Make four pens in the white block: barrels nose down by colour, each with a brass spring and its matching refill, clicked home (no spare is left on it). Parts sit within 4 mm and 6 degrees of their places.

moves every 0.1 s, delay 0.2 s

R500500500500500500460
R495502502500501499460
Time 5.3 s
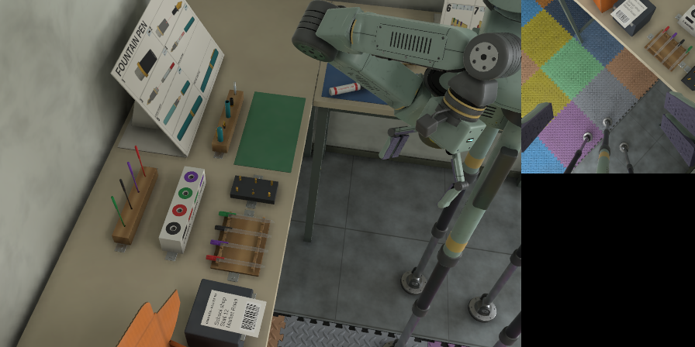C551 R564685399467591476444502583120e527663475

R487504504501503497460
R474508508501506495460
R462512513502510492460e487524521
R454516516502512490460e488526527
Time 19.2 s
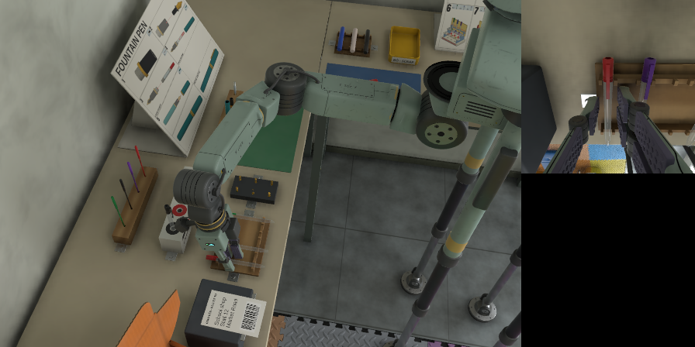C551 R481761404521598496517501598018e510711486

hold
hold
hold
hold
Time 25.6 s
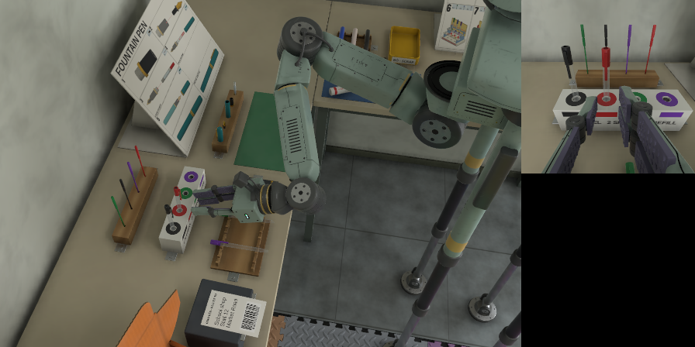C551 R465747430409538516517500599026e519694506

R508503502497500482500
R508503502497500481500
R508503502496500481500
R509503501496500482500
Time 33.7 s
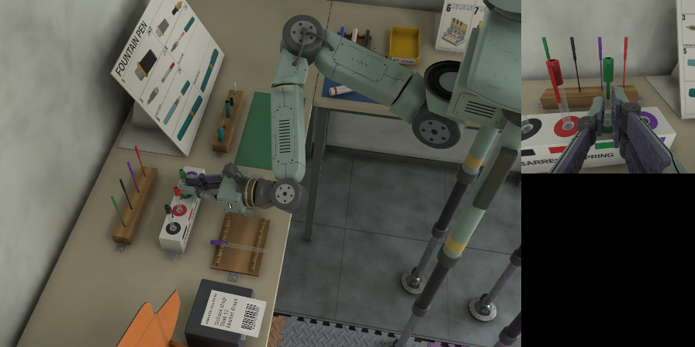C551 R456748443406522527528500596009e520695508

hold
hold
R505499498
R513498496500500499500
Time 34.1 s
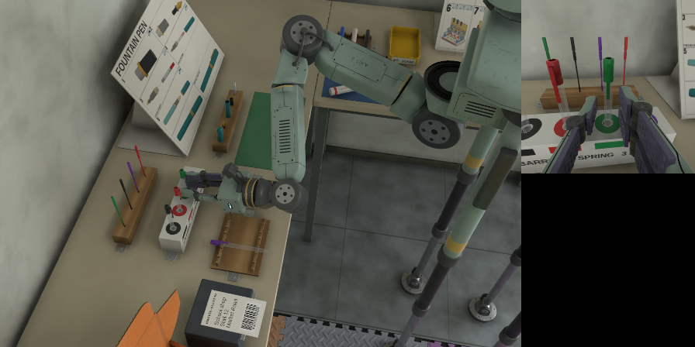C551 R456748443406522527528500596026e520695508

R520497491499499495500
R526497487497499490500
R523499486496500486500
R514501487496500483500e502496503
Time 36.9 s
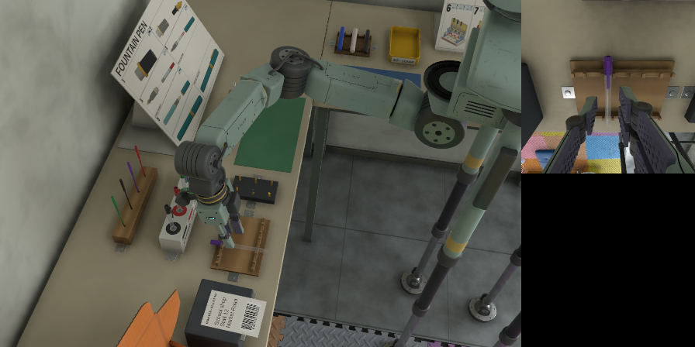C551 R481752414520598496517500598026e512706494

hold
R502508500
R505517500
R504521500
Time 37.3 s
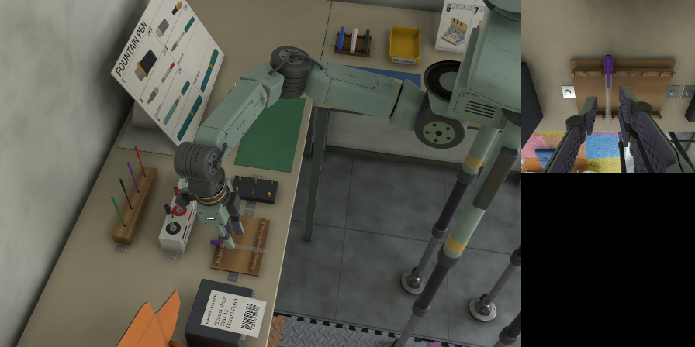C551 R481753414520598496517500598026e512706494

R501518500
R500511500
hold
hold
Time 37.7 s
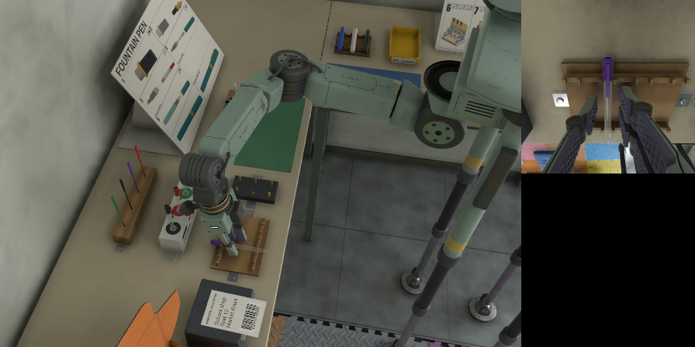C551 R483761414521598497518500598026e512709495

R500500500500500500474
hold
hold
hold
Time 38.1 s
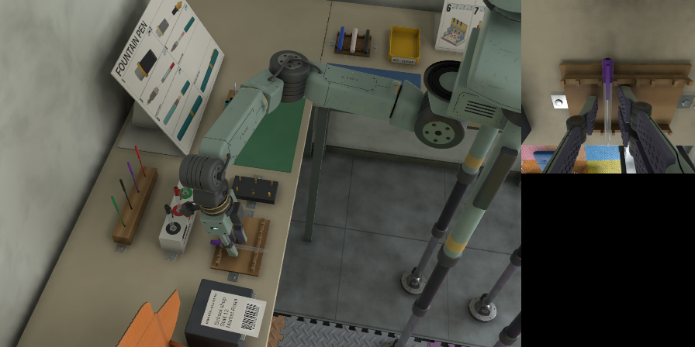C551 R483761414521598497518500598023e512710495

hold
hold
hold
hold
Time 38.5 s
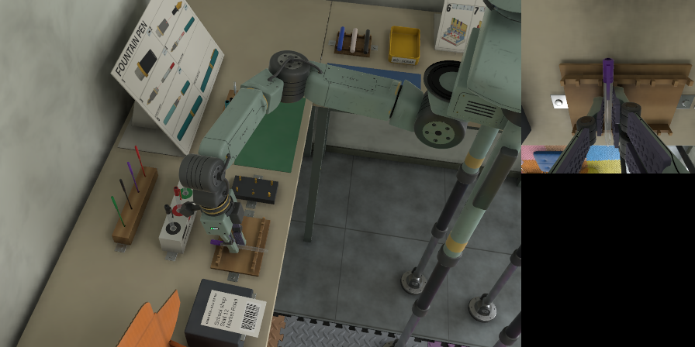C551 R483761414521598497517500598008e512710495

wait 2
R500491500500500502500
R499481502501500505500
R497473508503500510500
R495471514504501515500
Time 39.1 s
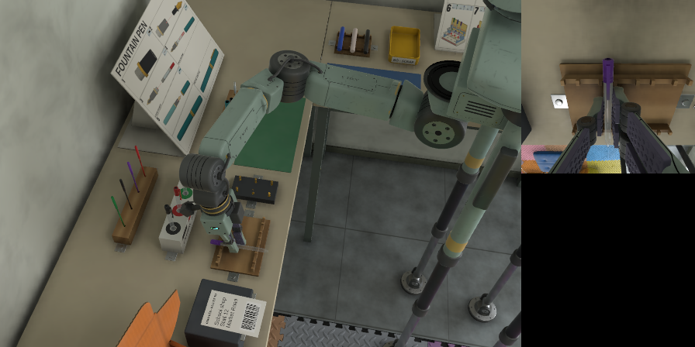C551 R483760413520598496518500598008e512709495

R494474519504502517500
R493480522505502517500
R491483523505501517500
R491484523505501517500
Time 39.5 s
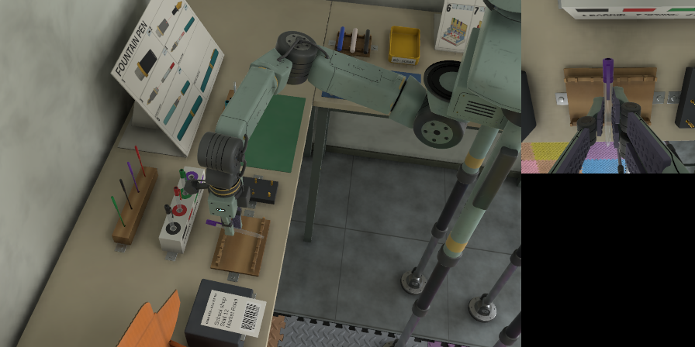C551 R481748419500600501519499598008e516699501

R491485522505502517500
R491486522505502518500
R491488520505501517500
R491489520505501517500
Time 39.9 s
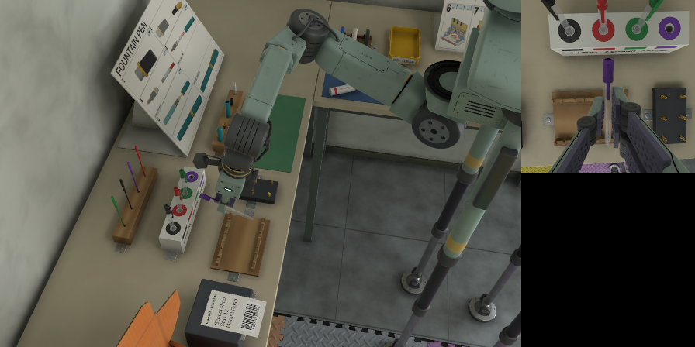C551 R477741429474596508522498598008e522690509

R490490520505502518500e511493513
R490490520505502518500e508501513
R489491519505502518500e505507512
R489493517505501517500e505504510
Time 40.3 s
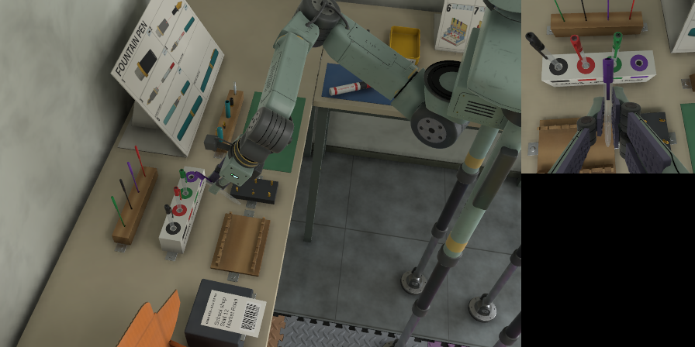C551 R473736437450585515524497597008e527685515

R489494517505501517500
R489494517505502518500
R489496517505502518500
R488497516505502518500
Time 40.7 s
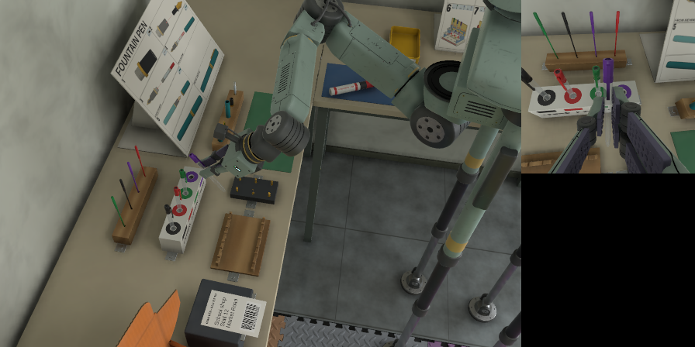C551 R468733445430568521527497596008e530686520

R488498515505502518500
R488500513505501517500
R489502510505501516500
R490504507504501515500
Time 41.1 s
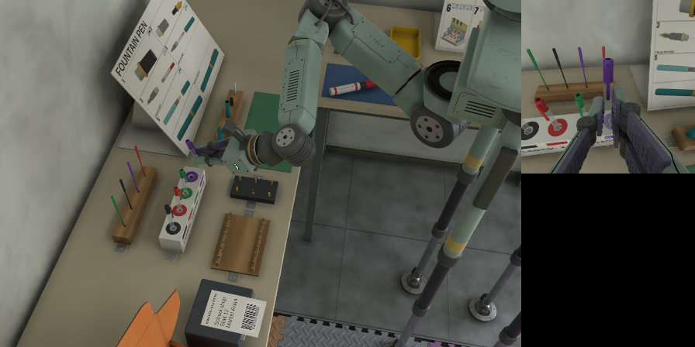C551 R463732452415545528530499595008e532684522

R493504504503501511500
R496503502502501507500
R498501501
R499500501500500501500
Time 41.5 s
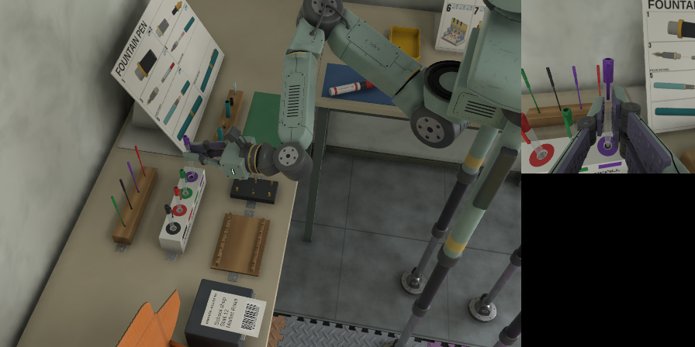C551 R458733455408525531532500595008e530686520

hold
hold
R500505499
R500511499
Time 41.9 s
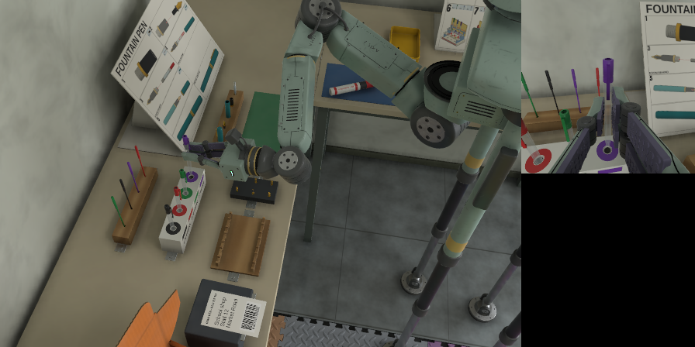C551 R458733456408522531532500595008e529687519

R500515500
R500518500e495506496
R500521500
R500523500
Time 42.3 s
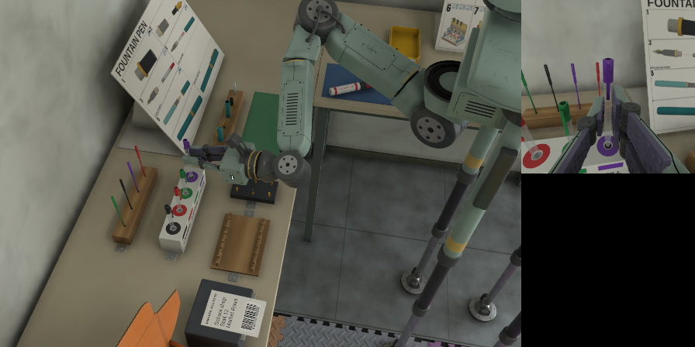C551 R458737456408522531532500595008e528689519

R500520500
R500514500
R500507500
hold
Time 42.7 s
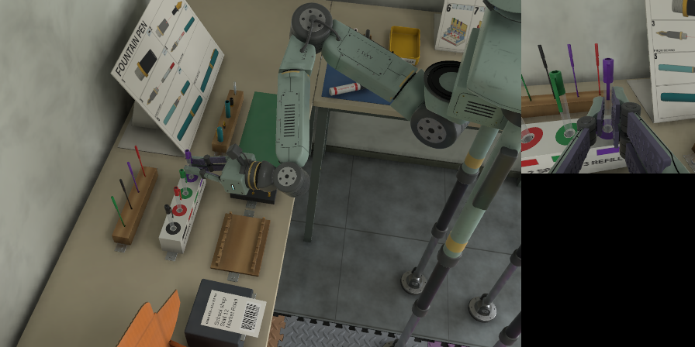C551 R458746456408521531532500595008e525694517

R500500500500500500500
hold
R500500500500500500518
hold
hold
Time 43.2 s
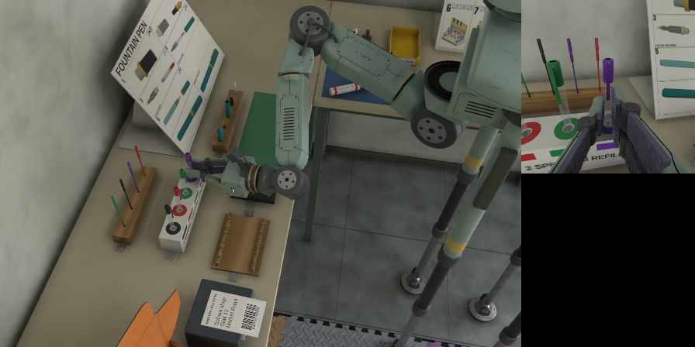C551 R458748455407521531532500595008e524695517

hold
hold
hold
R502500500
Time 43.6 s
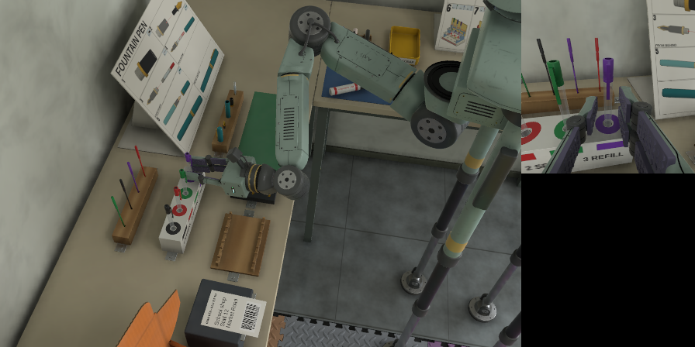C551 R458748455407521531532500595026e524695517

R509498497
R518496494500499498488
R526497492500496493500
R528498493499493488500e514486514
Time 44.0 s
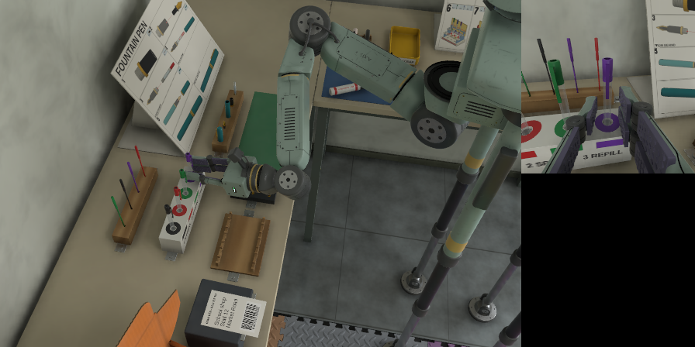C551 R459747455407521531532500595026e524695517

R521500496498492485500
R514502499498492483500
R510504501498491483500
R510504501498490483500
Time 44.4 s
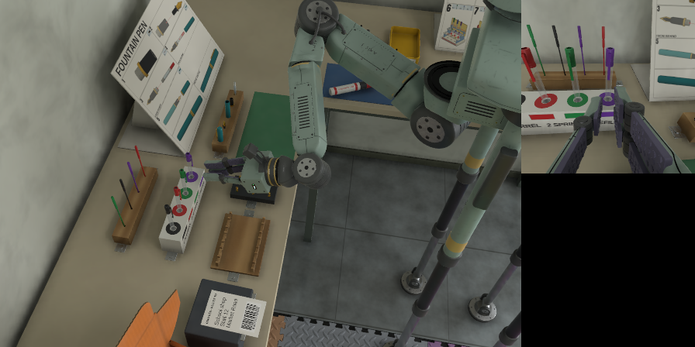C551 R470747452410536523523497597014e529690522

R510503501498490482500e522507525
R510503500498491482500e518513523
R510504501498491483500e518508520
R511503501498490483500e517501513
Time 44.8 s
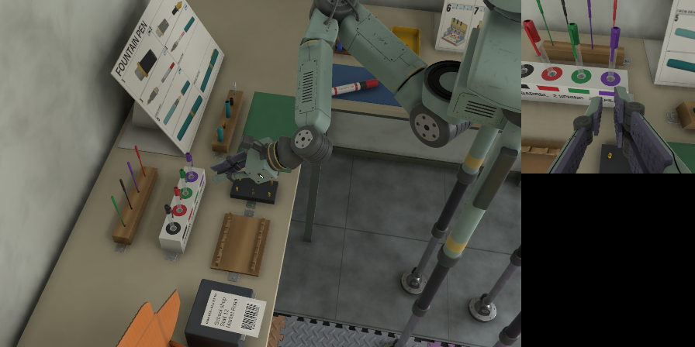C551 R474748453420558510509495599014e539689533

R511503501498490483500e515500511
R511505500498491483500e511502510
R510513500498492486500
R510521500499494489500
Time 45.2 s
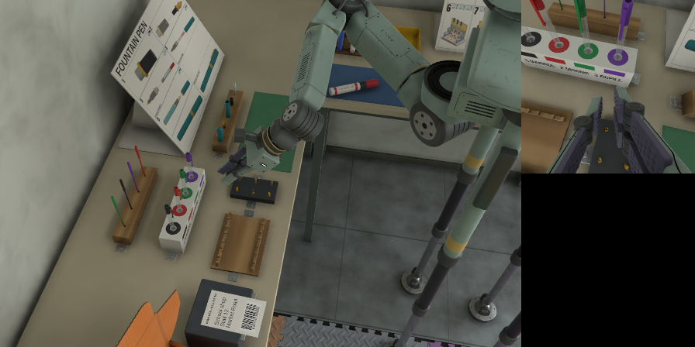C551 R479749453436577499494497600014e546691539

R507521500500497494500
R503516500500499498500
R501508500
hold
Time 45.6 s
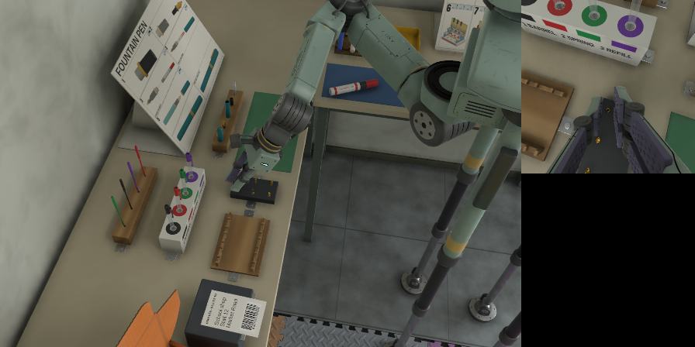C551 R483757453450586492485500599014e547695541

hold
R499500500
R499500501500500500486
hold
hold
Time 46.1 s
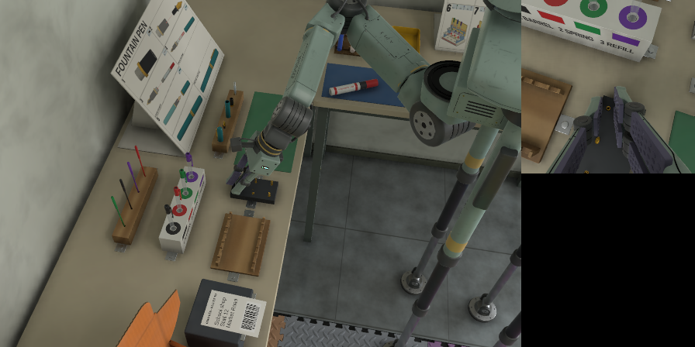C551 R483759453450587492485500599014e547696542

hold
hold
hold
R500498499
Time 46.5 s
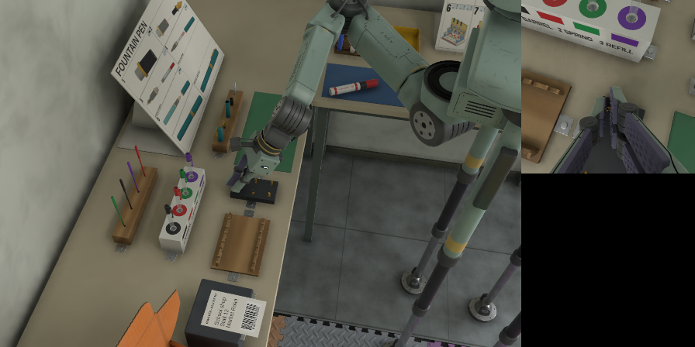C551 R483759454451587492485500599004e547696542

R500490499
R498480498
R492467493
R484459486
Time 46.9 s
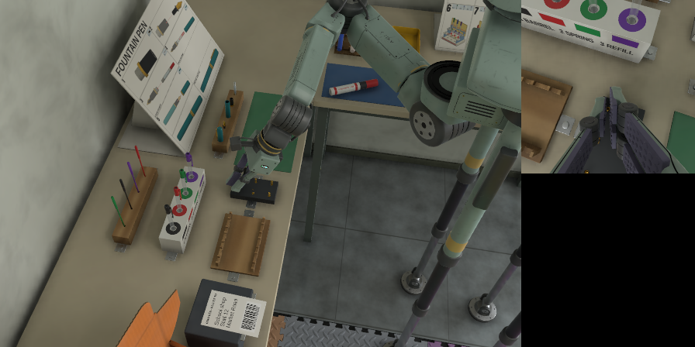C551 R483757453450586492485500599003e547695542

R476459477
R470464471501499500500
R467467469e467500468
R467468469500499501500e468505468
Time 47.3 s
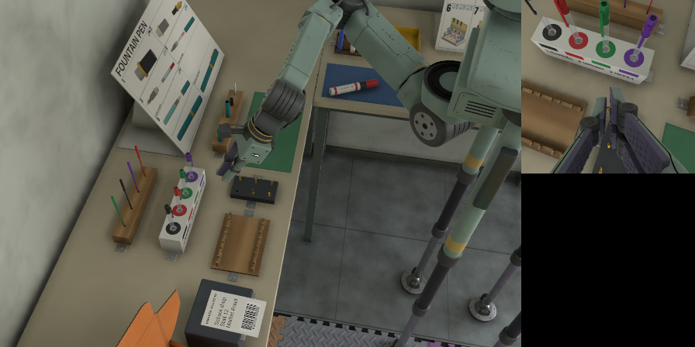C551 R477741447451587492485500599003e543688535

R466469468499499501500
R466472468
R465481467
R466492468
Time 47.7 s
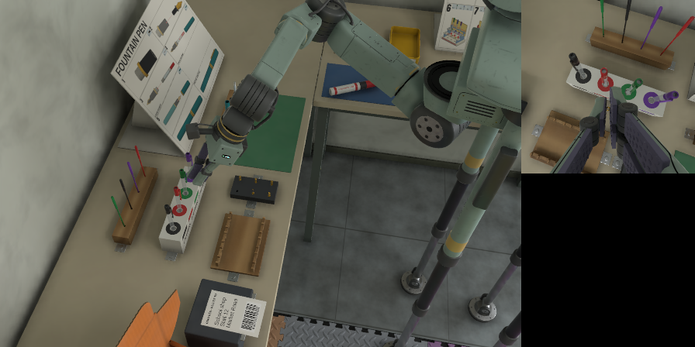C551 R463727434451587492483500599003e530686520

R476504478
R487509489
R494508497
hold
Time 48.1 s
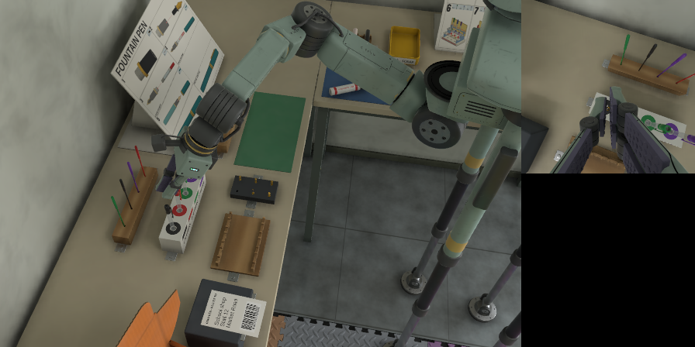C551 R450723421451587492483500599003e522685504

R500501500
hold
R500501500
R500504500500499500500
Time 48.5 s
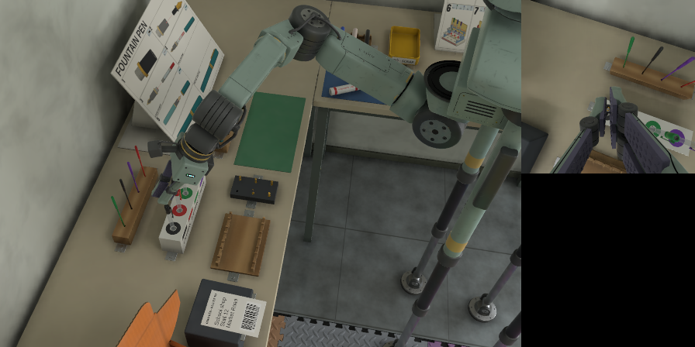C551 R448724420450586491483500599003e521686504

R501507500
R501508500
R500506500
R500503500
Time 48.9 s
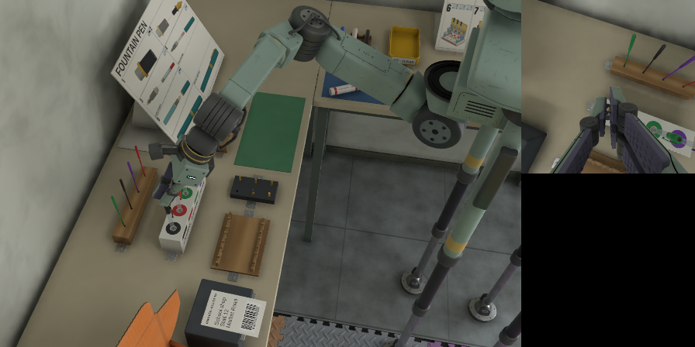C551 R449727420451586491482500598003e521687504

R500501500
hold
hold
R500500500500500500510
R500500500500500500508
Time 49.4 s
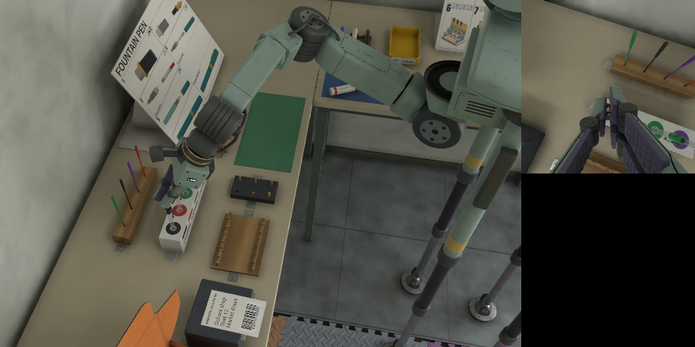C551 R448728420451586491482500598003e521687504

hold
hold
R501496501
R502488503
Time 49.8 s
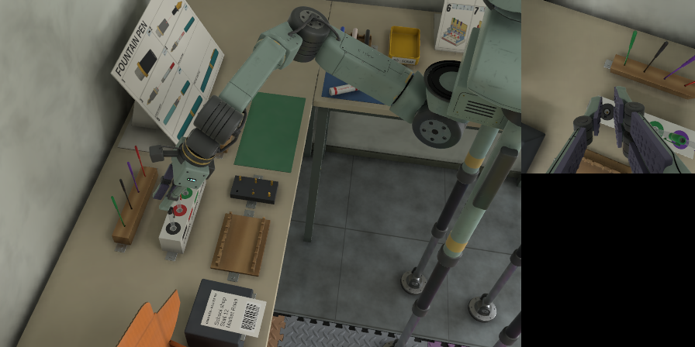C551 R448728420451586491482500598014e521687504

R510491511500501500500
R521505524500502500500
R528518533500502500500
R530523535500502499500
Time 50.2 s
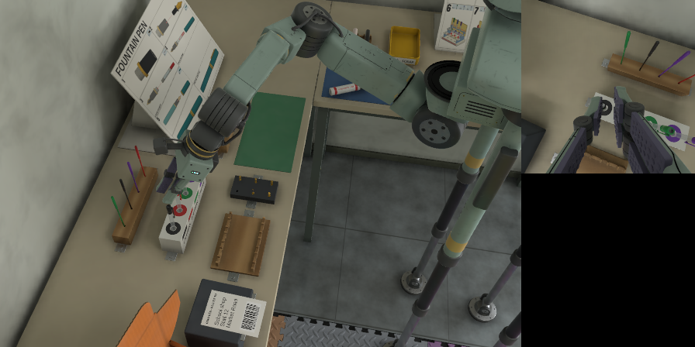C551 R452725423450586491483500599014e522686506

R531524535500503499500
R531524536500503499500e524512536
R532525536500503499500
R531525535500503499500
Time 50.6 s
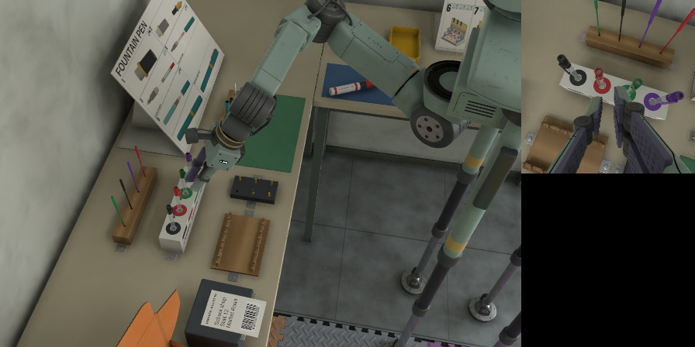C551 R464735438450586493487500599014e531688523

R530525535
R530526534501502499500
R526528530501502500500
R520530522500502500500
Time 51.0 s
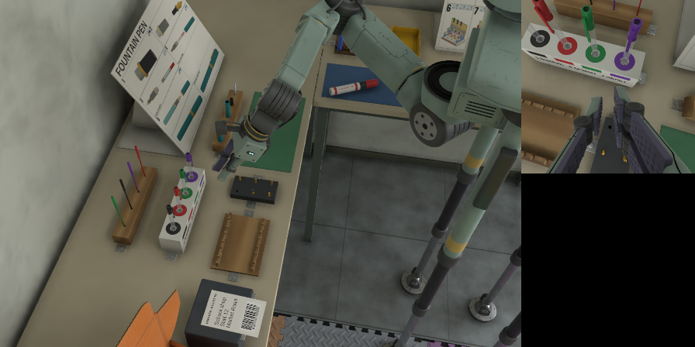C551 R477745454450586495490500599014e543693538

R511526513
R505519505
R501511501
hold
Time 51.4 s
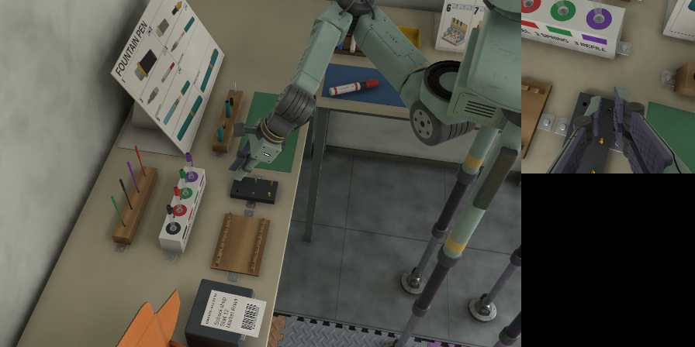C551 R485757462450586496492500600014e553700547

R500501500
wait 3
R500499501500500499486
hold
hold
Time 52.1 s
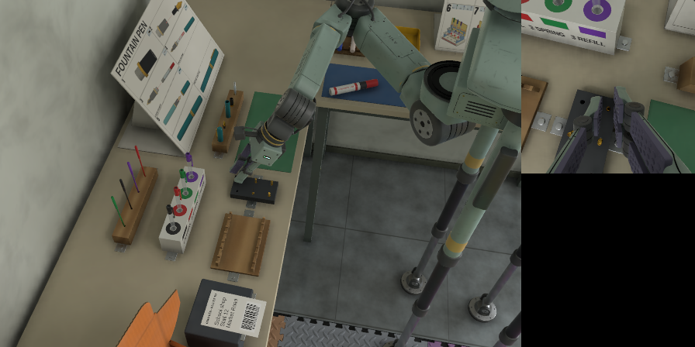C551 R485759462450586496492500600014e553701547

hold
hold
hold
R500499500
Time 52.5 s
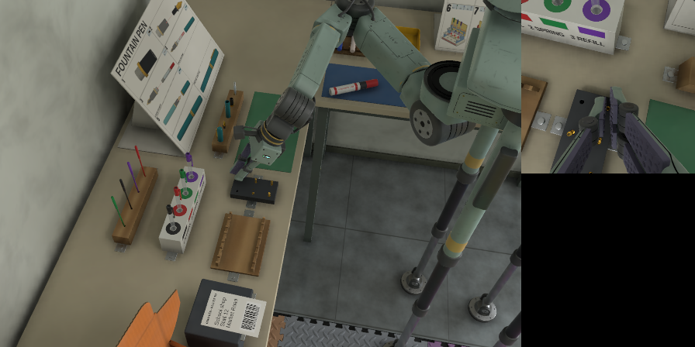C551 R485758462451587496492500600004e553701547

R499491500
R498481499
R493468494
R486459487500499500500
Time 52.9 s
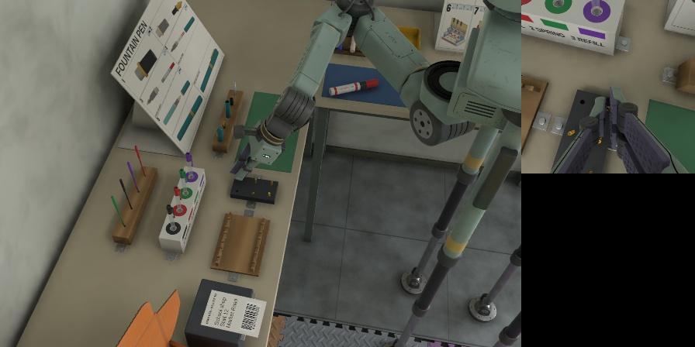C551 R485757462450587496492500600004e553700547

R478460479500497500500
R472464474500496500500
R469467473500497501500
R468466472500497501500
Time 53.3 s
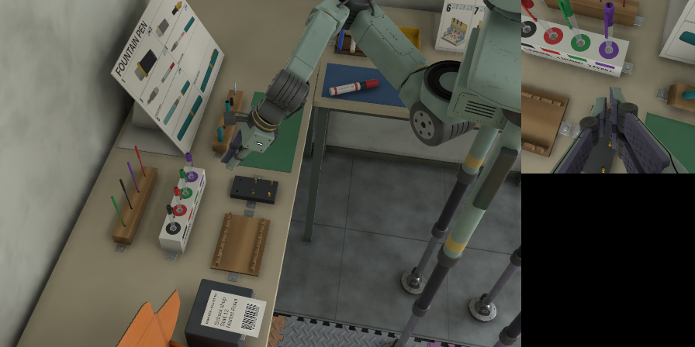C551 R479741457451587495490500600003e548692542

R467468471500497501500
R467472470500497501500
R466481469500497501500
R468493471
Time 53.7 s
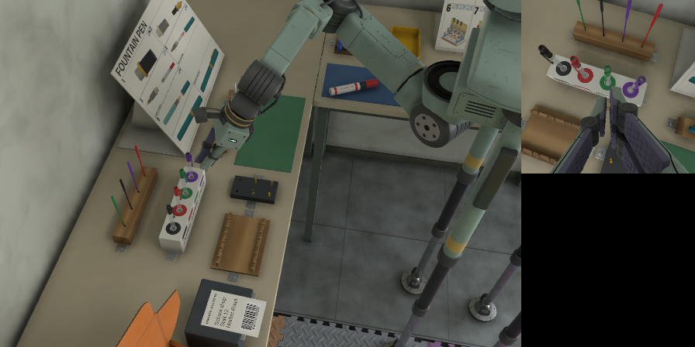C551 R466727445451587493485500599003e537686529

R477504480
R488509490
R495508497
hold
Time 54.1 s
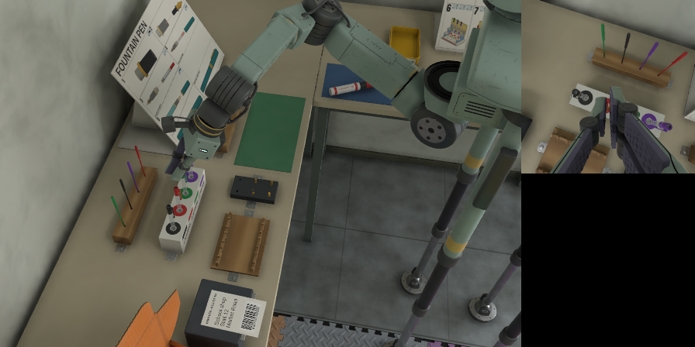C551 R453723433451587492483500598003e527684515

hold
hold
R501504500
R501507500500499500500
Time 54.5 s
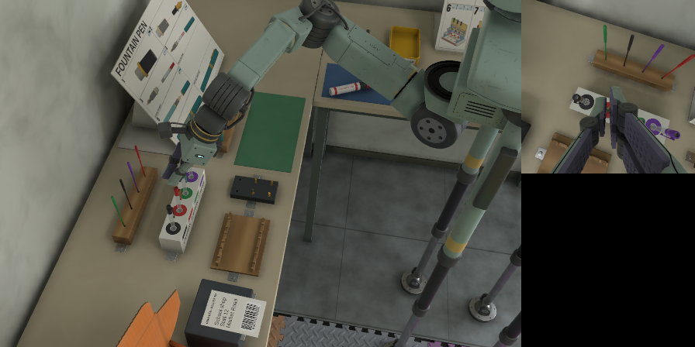C551 R452725432451587491483500598003e527685514

R500508500
R500507500
hold
R500501500
